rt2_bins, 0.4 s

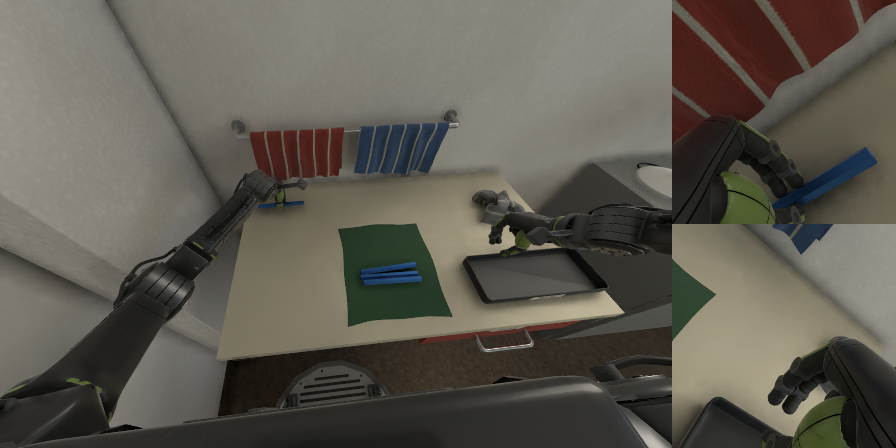R 373 -454 885, 0 0 -100, 100 0 0, 21, tips 15 29 124, 24 65 126, 6 65 126, -10 40 66, -21 39 60. L 662 125 811, 12 0 -99, -99 -5 -12, 11, tips 15 -31 125, 24 -57 126, 6 -57 125, -10 -42 56, -22 -41 52. Base. Head -6 50. Camera 98 -10 1357, 63 -6 -77, -10 -100 0

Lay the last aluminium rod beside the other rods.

0 128 128 128 128 128 128 200 128 128 128 128 128 128 128 128 128 128 128 128 128 128 128 119 120 131 128 128 128 255 128 128 128 128 128 128 128 128 128 128 128 128 128 128 128 128 128 128 128 128
